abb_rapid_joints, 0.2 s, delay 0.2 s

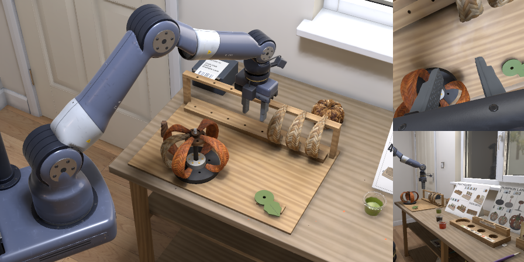R joints -8 55 58 0 67 -21, 634 77 928, -1 0 -100, 48 -88 0, 47. Torso joints 521. Base. Camera -55 -1100 2115, 29 67 -68, 91 -41 -2
MoveAbsJ [-7.6,55.0,57.9,0.1,67.4,-21.1], vmax, fine, tool0;
g_MoveTo 46.8;
Set_torso [521.4];
Set_base [0.0,0.0,0.0];

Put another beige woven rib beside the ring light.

MoveAbsJ [-6.1,66.9,38.2,0.1,74.7,-28.6], vmax, fine, tool0;
Set_base [0.1,-0.1,0.0];
